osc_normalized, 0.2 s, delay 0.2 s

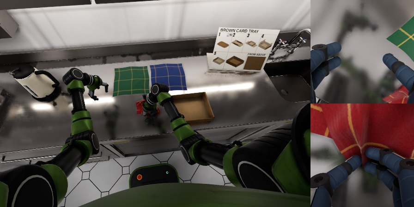R 493 -34 18, 1 -1 -100, 41 -91 1, 3, tips 0 -9 146, 12 14 146, -12 9 147. L 640 266 102, -1 0 -100, 57 -82 0, 60, tips 0 39 146, 12 -38 147, -12 -38 147. Base. Camera 99 -9 873, 48 -7 -88, -15 -99 0

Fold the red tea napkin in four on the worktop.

[0.000, 0.002, -0.002, -0.001, -0.006, -0.001, 1.00, 0.000, -0.020, 0.001, 0.000, -0.018, 0.000, 0.000, -0.024, 0.002, 0.000, 0.000, 0.000, 0.000, 0.000, 0.000, 0.04, 0.000, 0.000, 0.000, 0.000, 0.000, 0.000, 0.000, 0.000, 0.000, 0.000, 0.000, 0.000]
